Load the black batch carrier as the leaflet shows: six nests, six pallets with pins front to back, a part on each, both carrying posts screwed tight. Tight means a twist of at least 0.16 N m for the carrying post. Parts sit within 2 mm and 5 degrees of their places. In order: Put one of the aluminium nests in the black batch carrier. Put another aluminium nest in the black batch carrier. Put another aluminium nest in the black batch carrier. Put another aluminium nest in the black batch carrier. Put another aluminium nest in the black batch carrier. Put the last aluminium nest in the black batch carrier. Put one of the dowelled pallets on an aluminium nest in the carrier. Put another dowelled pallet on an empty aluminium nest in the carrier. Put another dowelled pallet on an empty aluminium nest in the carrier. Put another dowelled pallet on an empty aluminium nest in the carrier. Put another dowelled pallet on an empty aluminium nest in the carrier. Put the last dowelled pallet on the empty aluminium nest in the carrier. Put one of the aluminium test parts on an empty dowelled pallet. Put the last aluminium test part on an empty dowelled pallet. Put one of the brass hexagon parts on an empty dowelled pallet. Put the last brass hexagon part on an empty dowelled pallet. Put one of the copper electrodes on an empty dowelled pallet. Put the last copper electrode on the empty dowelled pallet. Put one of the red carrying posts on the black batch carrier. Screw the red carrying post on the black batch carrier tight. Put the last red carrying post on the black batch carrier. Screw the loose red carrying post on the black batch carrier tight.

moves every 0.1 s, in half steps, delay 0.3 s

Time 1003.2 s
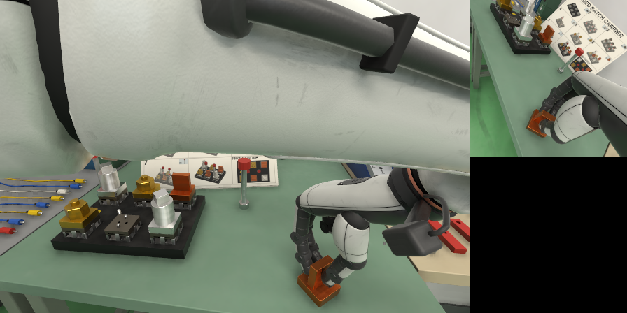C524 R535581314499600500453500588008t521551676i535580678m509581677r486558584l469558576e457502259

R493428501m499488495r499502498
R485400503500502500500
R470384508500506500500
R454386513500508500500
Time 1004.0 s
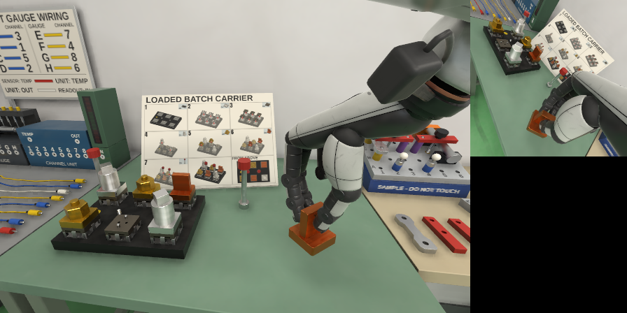C524 R527553317500600500457500590008t520551676i534580679m509582678r485560580l469559573e450495258

R386462532499520502500
R382472535502520501500
R380482534502520501500
R380492534502522501500t505527490m499487493r500501499
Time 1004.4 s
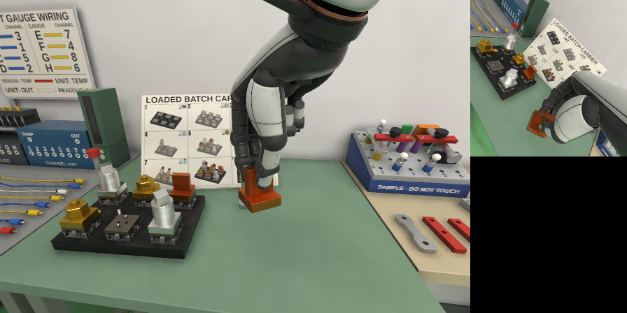C524 R502540324500600499472501596008t520551676i534580679m509582678r485560580l469559573e422478253

R383500533502522501500
R383504533500520500500
R386512532501520498500
R388524531503520499500
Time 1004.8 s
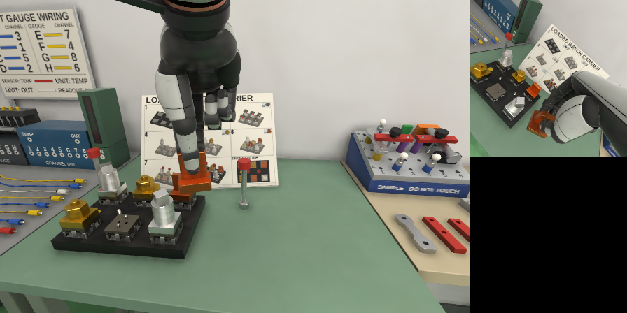C524 R479538331499600499487501599008t521551676i534580679m509581678r486561580l469559573e404473246

R391540531502518501500
R405556527502516501500
R429572520502512501500
R455576514503508499500
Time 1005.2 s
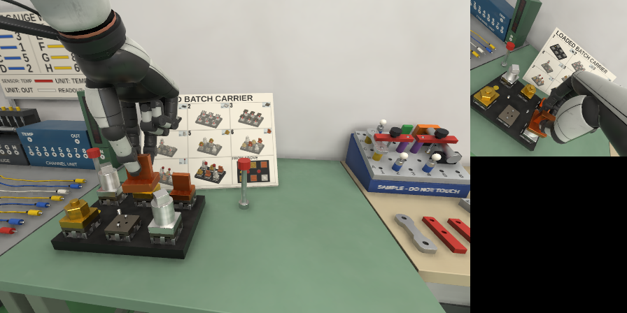C524 R454544338500600499503501600008t521551676i534580679m509581678r486561580l469559572e387472234

R477562508
R493536501
R501516498502500501500
hold
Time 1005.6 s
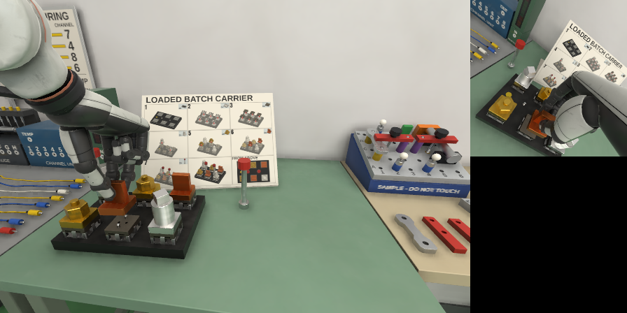C524 R440560342500600499511501599008t521551676i534580679m509581678r486561580l469559572e384473227

hold
hold
hold
hold
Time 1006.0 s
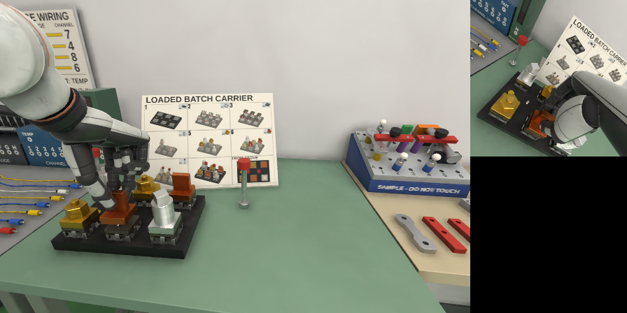C524 R440564342500600500511500599008t521551676i534580679m509581678r486561580l469559572e384473227

R502496501
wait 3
R501502498503502502500
R502510497505504503500
R502508497
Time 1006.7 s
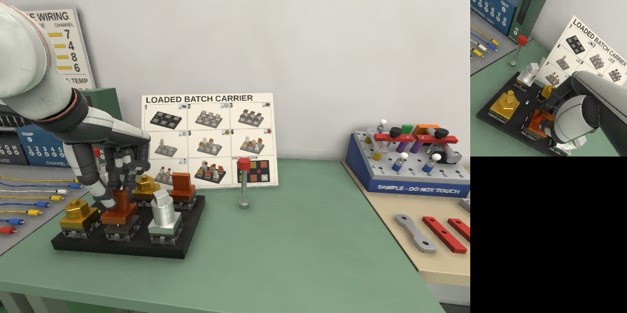C524 R440564342500600500511500599008t521551676i534580679m509581678r486561580l469559572e384473227

R501502498502500501500
R501500498
R499504497
R498510499
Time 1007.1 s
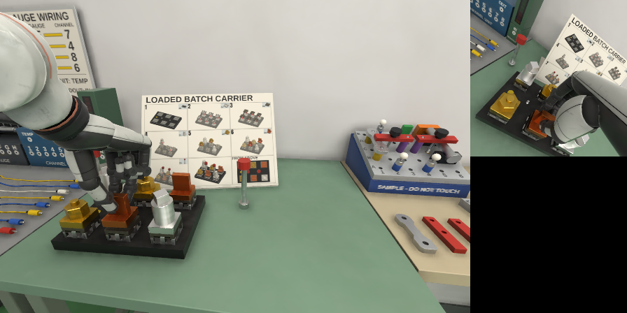C524 R440566342498600502513498599008t521551676i534580679m509581678r486561580l469559572e384473227

R500514500
R501508498
hold
hold
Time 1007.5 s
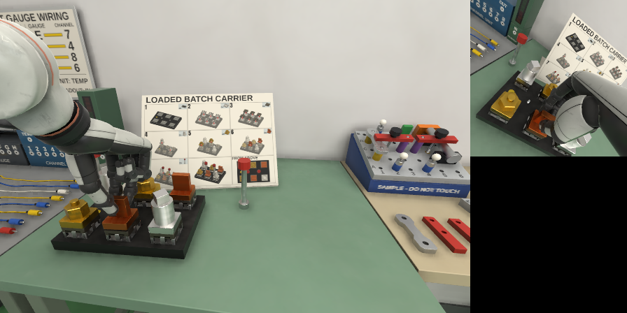C524 R440568342498600502513498599008t521551676i534580679m509581678r486561580l469559572e384473228

R501506498t504520493i497488495m499491496
R501504498t501507498i499496499m500497499
R501502498t500499500i500501500m500501500
Rt500499500i500501500m500501500
Rt500499500i500502500m500502500
R498500499t500498500i500502500m500502500
Rt500495500i500507500m500506500r500499502l500499502
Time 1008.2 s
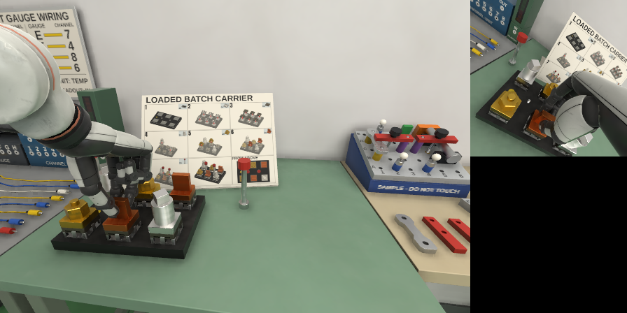C524 R440568342498600503513498599010t521550677i534581679m509582678r486561580l469559572e384473228

Rt500490500i500511499m500509500r500496505l500499504
Rt500493500i500508499m500507500r500497509l500498504
Rr500499506l501498508
R501498498t501500500r500500504
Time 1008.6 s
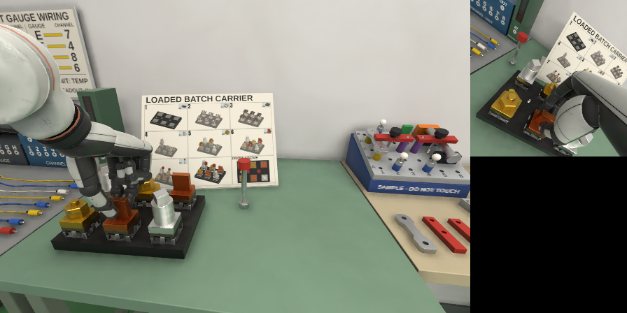C524 R440568342498600502513498599019t521546677i534586679m509587678r486560581l469558573e384473228

R501490498r500500503l501501504
R500478500r500500503l501500502
R500462500r500500503l501500502
R500452500r500500503
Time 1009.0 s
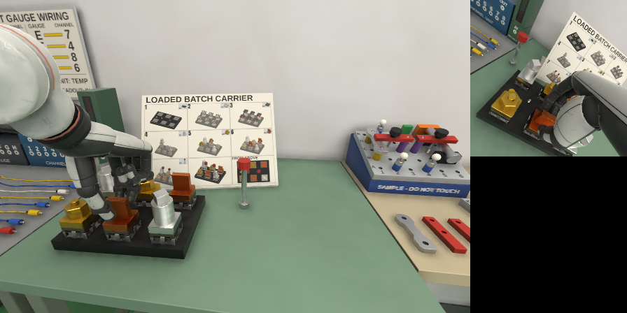C524 R440568342498600502513498599031t521540677i534592678m509592678r486558588l469556581e384473228

R501460498r500500503l500499501
R501474498l500499501
R500486500
hold
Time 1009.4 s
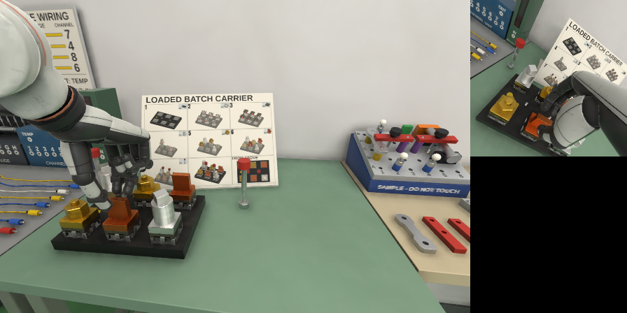C524 R440561342498600503513498599030t521541677i534592678m509592678r486557592l470556584e383474226

hold
hold
hold
Rt499494501i499508502m499495497
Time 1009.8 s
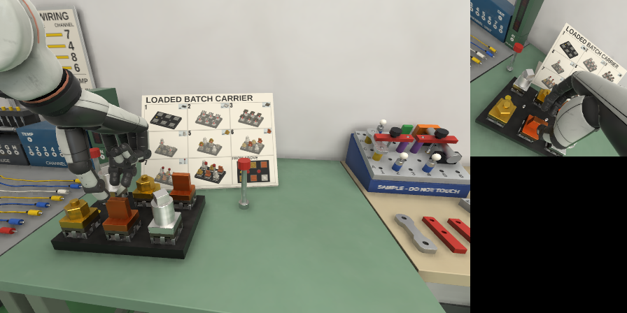C524 R440557342498600502513498599030t521541677i534592678m509592678r486557594l469555585e382474225

Rt499477503i496525504m498478480
Rt500463503i495542502m499468452
Rt501453498i494543497m500476443
Rt501466495i492530494m502492457
Ri493514496m501500479
hold
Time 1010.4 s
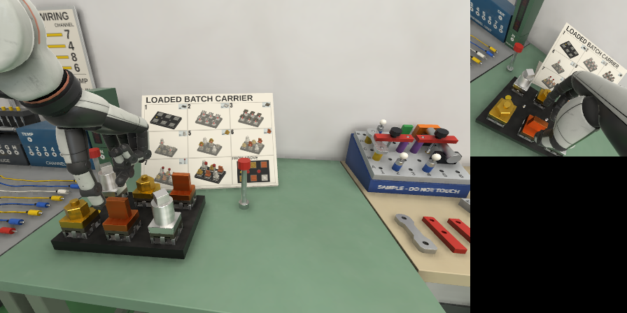C524 R440557342498600502513498599063t521511680i530628682m507563641r486557594l469555585e382474226

Rm500501494
Rt500499500
hold
hold
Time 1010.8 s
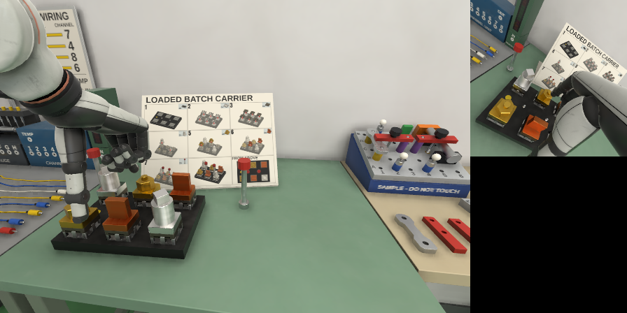C524 R440557342498600502513498599097t522485675i522648677m509560610r486557594l469555585e382474225

hold
R498486503t500503501i499497501
R491472511t500508501i499491501
R473462535500498500500t500511501i500488501
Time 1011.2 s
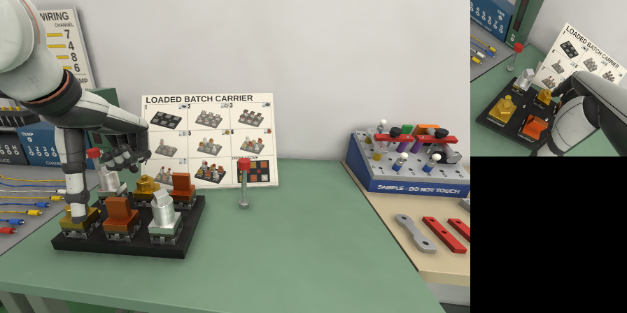C524 R440557342498600502513498599099t521484675i522647677m509561606r486557594l469555585e382474226

R455460560498496499500t500511500i500490500
R439470580498494499500t499512500i500494498
R429480591500494500500t500513500i500493499
R424490595501494498500t500513500i500489500
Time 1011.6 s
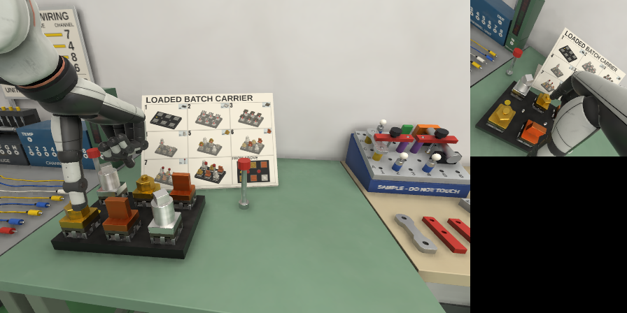C524 R436551348498600502512498599082t522494677i521634680m509561606r486557594l469555585e385473227

R427496594503494499500t500512500i500487500
R426500596502494501500t500512500i500488500
R424504595502494501500t500511500i500488500
R430508589502494501500t500510500i500488500
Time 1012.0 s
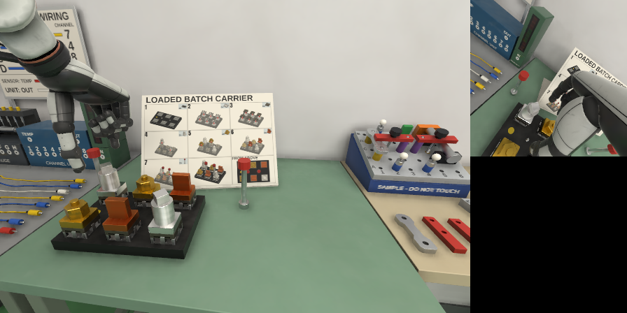C524 R423547365500600500508500600064t521508677i521626678m509561606r486557594l469555585e391472235

R439510576503494499500t500509500i500488500
R458514554t500509500i500495500
R477514528503498502500t500507500i500495500
R492508509t500503499i500493499m500501499r500500499l501500499
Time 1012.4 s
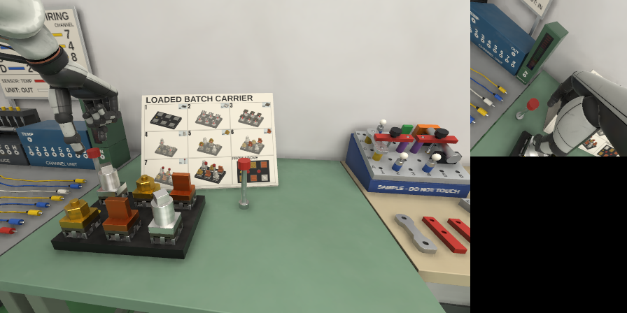C524 R405549387500600498503502600040t521523677i521608678m509561606r486557594l469555585e395473255

Rt500499500i500498500m500501500r500499500l501500500
Rt500503500i500496500r500500499
Rt501513498i501489498m500500497r500501497l500501497
Rt500501500i500499500m500500501r500501500l500500501
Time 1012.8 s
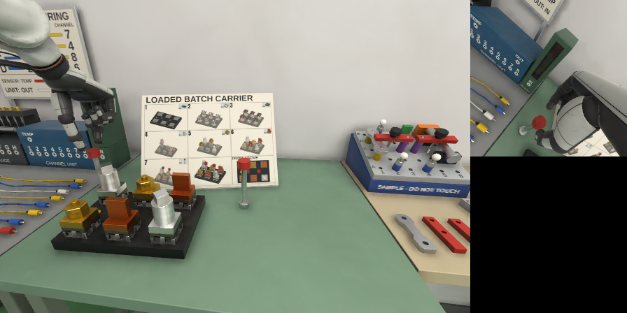C524 R400551394500600499501501600029t521531676i522600678m509562605r486557594l470555584e395474259

Rt500497501i499504501r500500501l500500501
Ri499507501
R504496497
hold
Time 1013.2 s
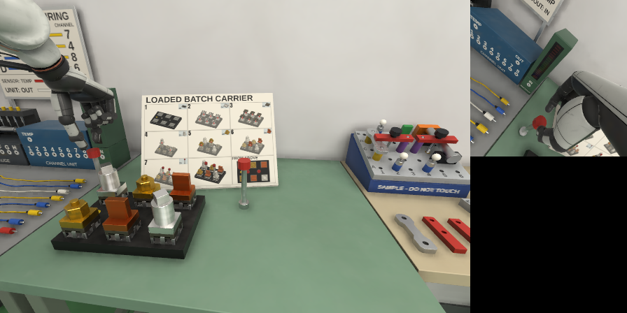C524 R400551394500600499502501600018t522538675i522594677m509562603r486558592l470556583e395474258

hold
hold
R499514497
R499530497500498500500
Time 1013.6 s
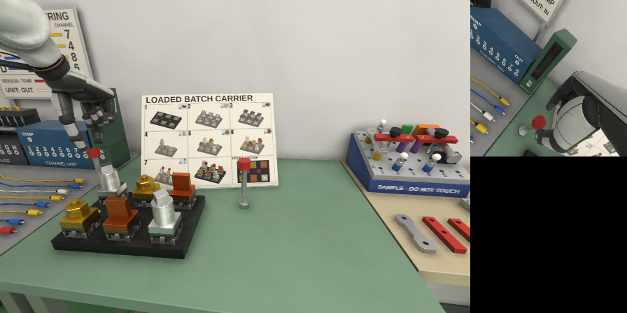C524 R400551393500600500502500600029t521531677i522601678m509562606r486557594l470556585e395474258

R497538496
R499534497
R499520497
hold
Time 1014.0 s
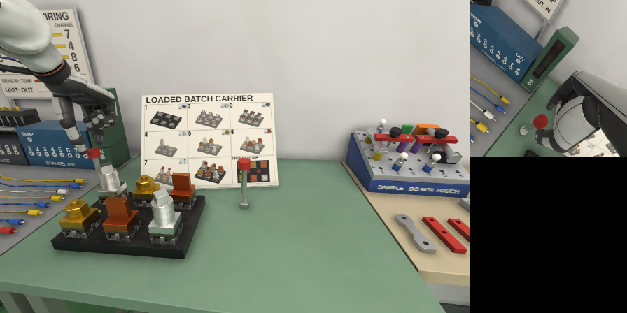C524 R400554393500600499501501600029t521531677i522601678m509562606r486557594l470556585e395474259

R499498497
hold
hold
hold
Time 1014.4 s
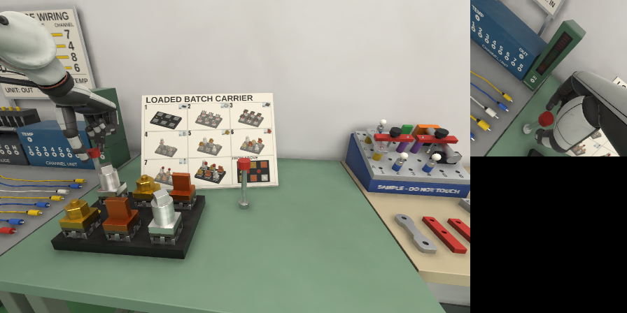C524 R400559393500600499501501600029t521531677i522601678m509562606r486557594l470556585e395474259

Rt500508500i500496500
hold
Rt500507499i500496500
Rt500506500i500496500
Ri500496500
Ri500496500
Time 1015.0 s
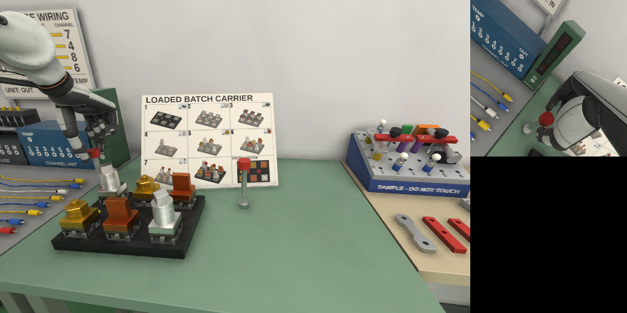C524 R400559393500600499501501600020t521538677i522598678m509562606r486557594l470556585e395474259

Rt500505500i500495500
Rt500505500
Rt500504499i500497499
Rt501509497i501491497m500500497r500500497l501500497
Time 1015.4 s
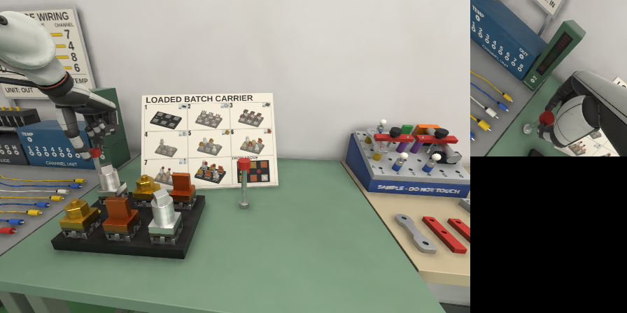C524 R400559393500600499501501600014t522543677i522594678m509562606r486557594l470556585e395474259

Rt501515495i502485496m500499495r500500496
Rt501517494i502483495r500500496l501501496
Rt501517495m500500495r500500496l501501496
Rm500500495r500500496
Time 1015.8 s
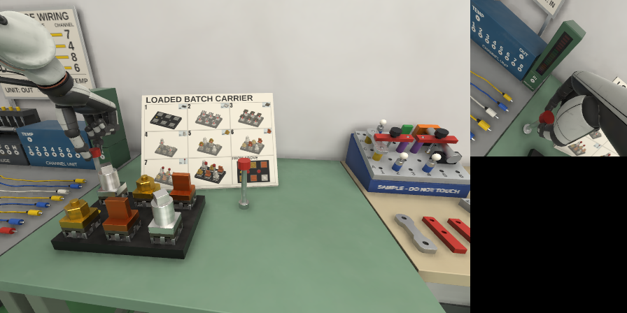C524 R400559393500600499501501600012t522544677i522593678m509562605r486557593l470556584e395474259

Rr500501496l501501497
R502490497m500500496r500501496l500501497
R502474497m500500496r500501496l500501497
R501450489m500500496r499501496l500501497
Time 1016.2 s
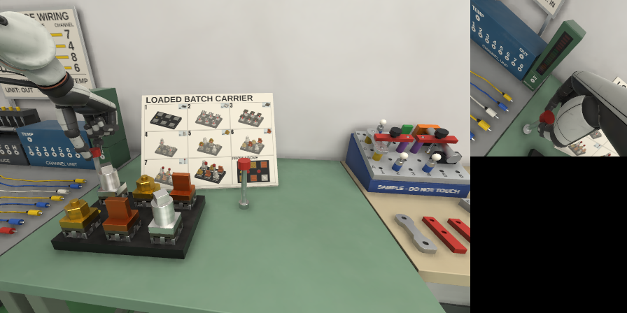C524 R400559393500600499501501600010t521545676i522592678m509562598r486557588l470557579e395474259

R499426474m500500496r499501496l500501497
R501418445500502500500
R507426414500504500500m500501497r500502498l500501498
R524450396500506500500
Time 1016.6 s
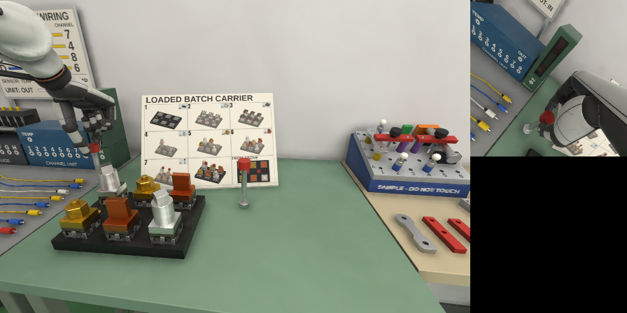C524 R400554392500600500501500600010t521545676i522592678m509562593r486558583l470558575e395474258

R545472392497506501500m500502499r500502499
R567492405497506501500
R591506423497506501500
R600518444496506500500
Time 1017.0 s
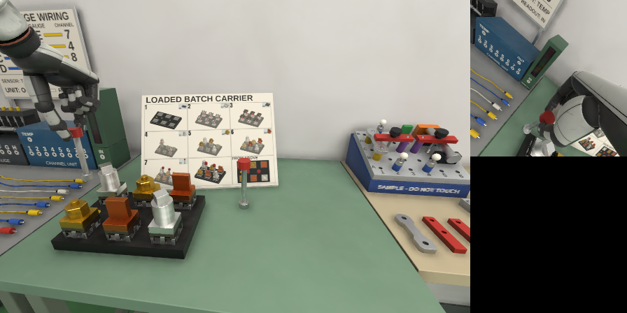C524 R402539376500600501504499600011t521545676i522592678m509562589r486560580l469559572e393472239

R595532466
R572538483497502498500
R538538494
R511526497
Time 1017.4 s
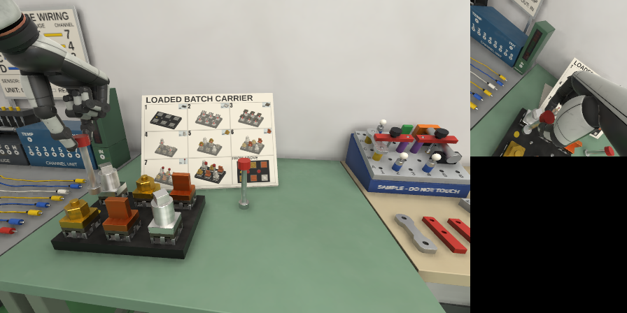C524 R420540359499600501508499600011t521545676i522592678m509564589r486561580l469560572e389473227

R501512498
hold
hold
hold
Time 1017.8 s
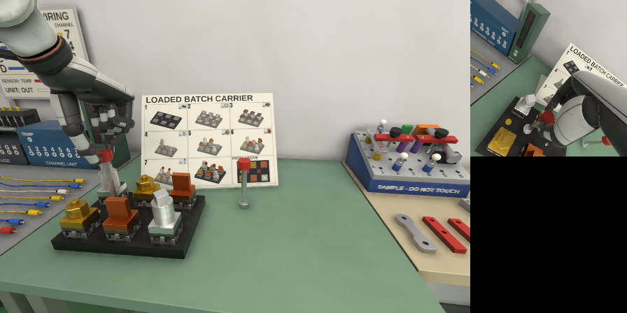C524 R430547357499600500509500600011t521545676i522592678m509564589r486561580l469560572e388473230

hold
R500500500
hold
R498500499
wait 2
